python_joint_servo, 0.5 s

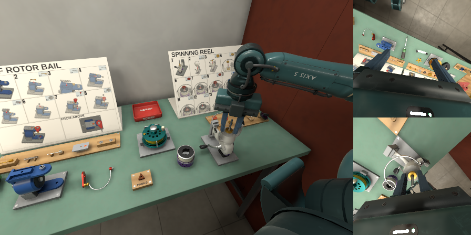R joints 119 85 -109 126 -81 97 89, 329 -353 127, 0 0 -100, -73 -68 1, 28. L joints -10 131 30 91 132 -103 21, 379 365 354, 0 0 -100, 0 100 0, 110. Torso joints 303. Base. Head -29 38. Camera 105 -42 443, 69 -38 -62, -48 -88 0
right.servo_j([2.083, 1.475, -1.895, 2.203, -1.422, 1.697, 1.553])
right.gripper.move(0.028)
left.servo_j([-0.169, 2.290, 0.532, 1.592, 2.305, -1.790, 0.367])
left.gripper.move(0.110)
torso.move(0.303)
base.move(0.000, 0.000, 0.000)
head.move(-0.504, 0.667)

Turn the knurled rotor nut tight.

right.servo_j([2.082, 1.476, -1.889, 2.205, -1.422, 1.700, 0.404])
left.servo_j([-0.168, 2.293, 0.530, 1.589, 2.308, -1.790, 0.364])
torso.move(0.302)
